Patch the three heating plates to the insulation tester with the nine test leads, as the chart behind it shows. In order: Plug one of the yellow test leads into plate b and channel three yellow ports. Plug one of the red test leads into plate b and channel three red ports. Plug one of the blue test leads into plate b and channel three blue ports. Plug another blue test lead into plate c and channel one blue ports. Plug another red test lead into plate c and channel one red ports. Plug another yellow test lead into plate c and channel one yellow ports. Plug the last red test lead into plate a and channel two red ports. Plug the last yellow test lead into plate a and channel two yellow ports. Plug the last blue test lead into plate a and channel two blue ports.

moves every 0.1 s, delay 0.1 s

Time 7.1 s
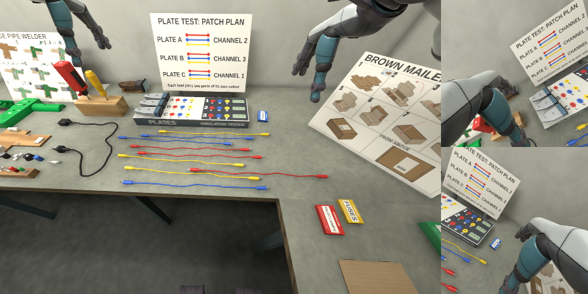C552 R561549346500600501507499600119t521486652i530630654m506630655e652540267 L405541378501600501493501400119t522514652i530370654m506370654e345553278

hold
R500497500 L500497500
R500491500e498498502 L500491499e505500504
R500483499e496493502 L500483499e508496506
R500476499501500500500e496487501 L500475500e509490506
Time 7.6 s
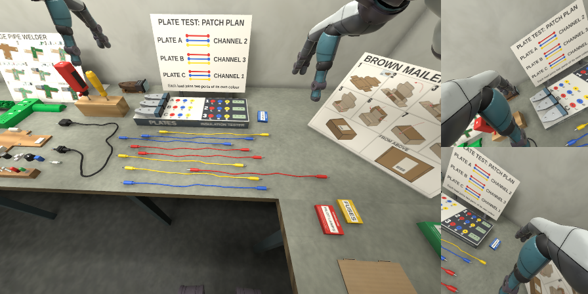C552 R561548347500600501507499600119t521486652i530630654m506630655e652543269 L405540379501600501493501400119t522514652i530370654m506370654e347556280

R500471499e495483502 L500471499e509485507
R500470500e495480503 L501470500e509483507
R500474501e496480501 L500474500e506482504
R500477501e497480500 L500477501e505482503
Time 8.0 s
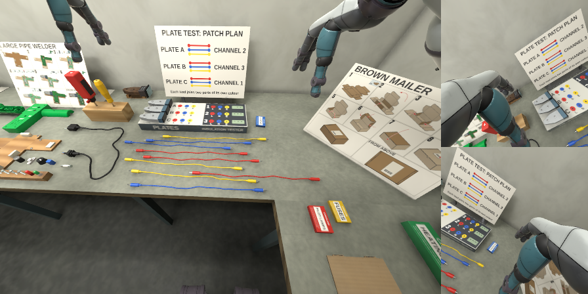C552 R561547349500600502507498600119t521486652i530630654m506630655e650544272 L405538381501600501493501400119t522514652i530370654m506370654e350558285

R500478500e498481499 L500478500e504483502
R500478500e498480500 L500478500501500500500e505484502
R500479500e498481499 L500479500e505484502
R500479500e498481499 L500480500500500500500e506484502
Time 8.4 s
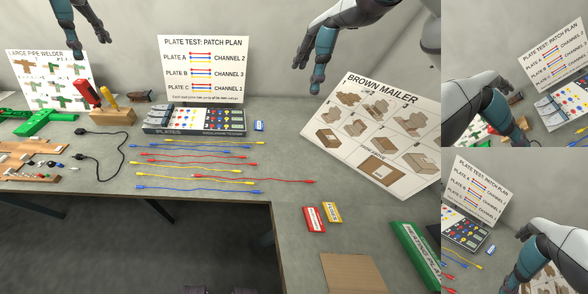C552 R562547351500600502507498600119t521486652i530630654m506630655e650546274 L405538383501600501493501400119t522514652i530370654m506370654e353561288

R500482500e498481498 L500481501e506483502
R500487500e499483497 L500487501e505487500
R500496500499500500500 L501496501e505497501
L501501500
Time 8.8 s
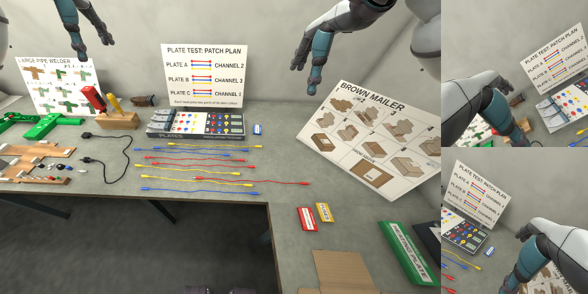C552 R562550353500600501507499600119t521486652i530630654m506630655e649547275 L405541385501600501493501400119t522514652i530370654m506370654e355564290

R500502501
hold
hold
hold
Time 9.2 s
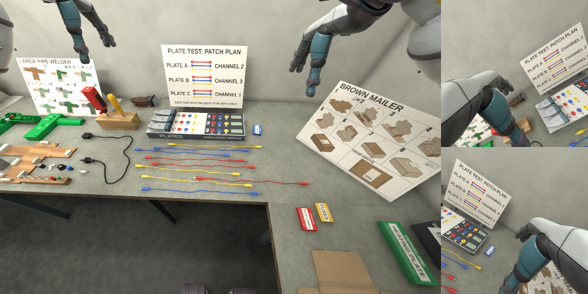C552 R562550353500600501507499600119t521486652i530630654m506630655e649547274 L405541385501600501493501400119t522514652i530370654m506370654e355565290

B499501500
B497506500
L499500500499500500500 B493514499
B489522498
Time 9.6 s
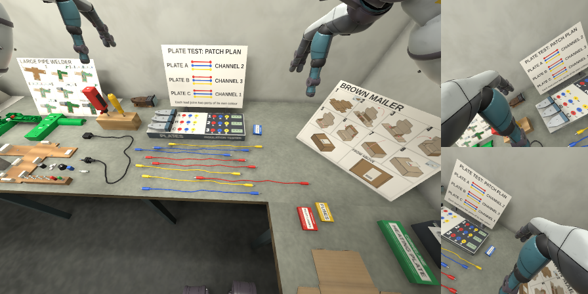C552 R562550353499600500507500600119t521486652i530630654m506630655e648547274 L405541385500600501493501400119t522514652i530370654m506370654e354564290

B485528498
B482532499
B481535498
B481535498
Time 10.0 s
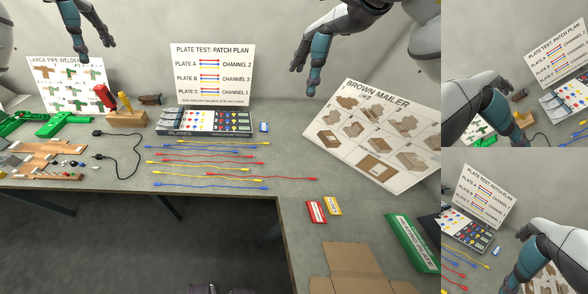C552 R562550353500600501507499600119t521486652i530630654m506630655e649547274 L405541385501600500493500400119t522514652i530370654m506370654e355564291

B482534497
R500500501 B484531498
B487526498
B490519499
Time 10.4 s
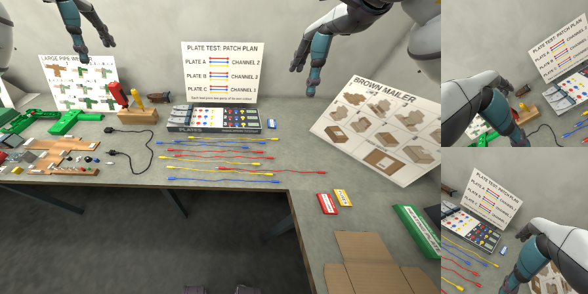C552 R562550353500600501507499600119t521486652i530630654m506630655e650547275 L405541385501600500493500400119t522514652i530370654m506370654e356564291

B494511500
hold
hold
hold
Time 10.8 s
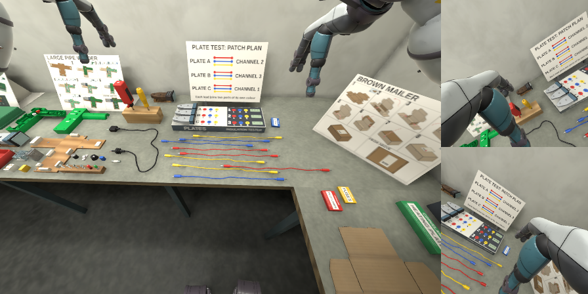C552 R562550353500600501507499600119t521486652i530630654m506630655e649547275 L405541385501600500493500400119t522514652i530370654m506370654e355564291

hold
hold
hold
hold
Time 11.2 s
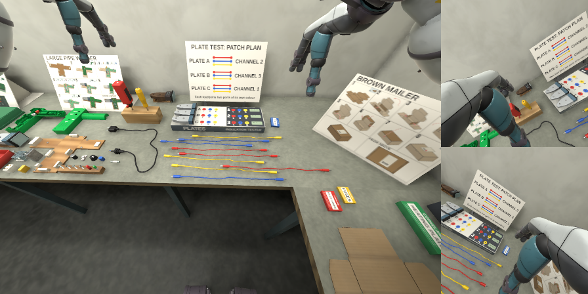C552 R562550353500600501507499600119t521486652i530630654m506630655e650547275 L405541385501600500493500400119t522514652i530370654m506370654e355564291

hold
hold
hold
R498501499499500501500
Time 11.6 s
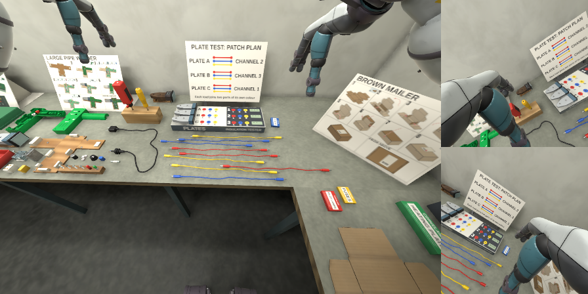C552 R562550353500600501507499600119t521486652i530630654m506630655e649547274 L405541385501600500493500400119t522514652i530370654m506370654e355564291

R496503497499500503500
R493505496498501505500e502501497
R491507495496501507500e503500496
R489508493495502510500e503500495
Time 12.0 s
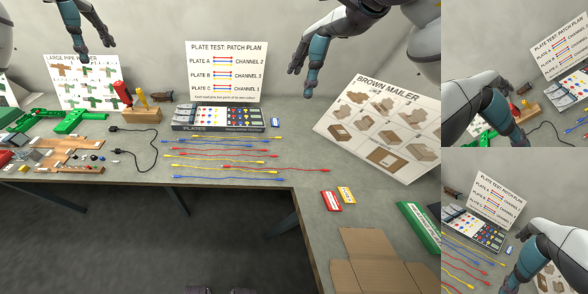C552 R559552352493600498508503600119t521486652i530630654m506630655e650548274 L405541385501600500493500400119t522514652i530370654m506370654e355564291

R486509491494502512500e505502493
R484509489493503513500e506501492
R482509487491503515500e505501492
R480510485490504517500e506502490
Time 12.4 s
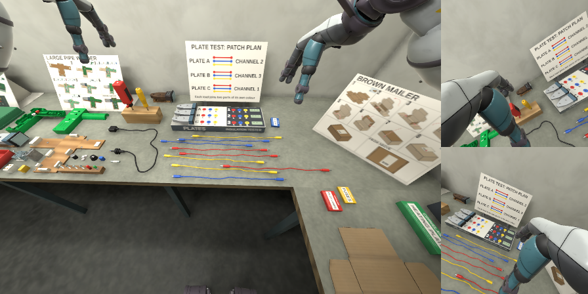C552 R552555348476596489510513599119t521486652i530630654m506630655e651548271 L405541385501600500493500400119t522514652i530370654m506370654e355564291

R478509483488506519500e507503489
R477507481486507521500e507502488
R476505480483509522500e507503488
R476503479481510524500e508503486
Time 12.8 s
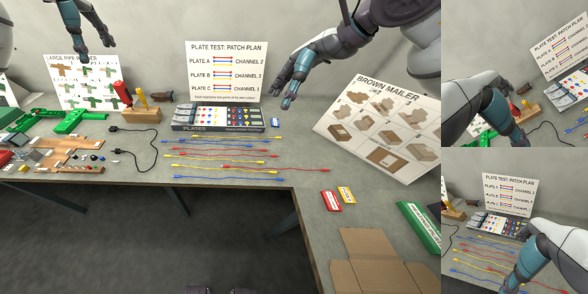C552 R541558340449583477512534593119t521486652i530630654m506630655e654549267 L405541385501600500493500400119t522514652i530370654m506370654e355564291

R476499478478512525500e508502485
R477496478476513525500e509502484
R478490479473515526500e508501484
R480489481470517526500e509502482
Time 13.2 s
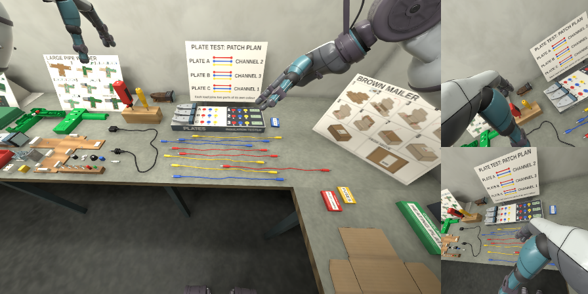C552 R530555331420550467510565576119t521486652i530630654m506630654e657550261 L405541385501600500493500400119t522514652i530370654m506370654e355564291

R483484485467518527500e509502481
R486482489465519527500e508501481
R489479494462520527500e508501481
R492475500460520527500e507500483
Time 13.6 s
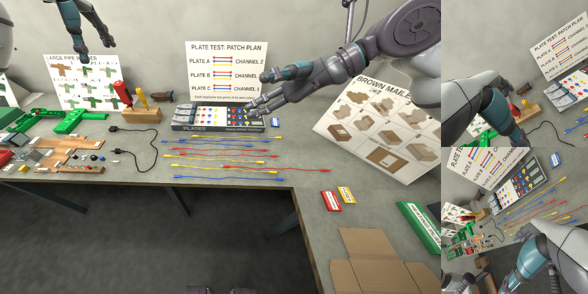C552 R522544327402496482491595531119t521486652i530630654m506630654e660551254 L405541385501600500493500400119t522514652i530370654m506370654e355564291

R494470507458520528500e506500486
R497467516457521529500e505501488
R501463524457521530500e504501490
R506464531456521531500e503501492
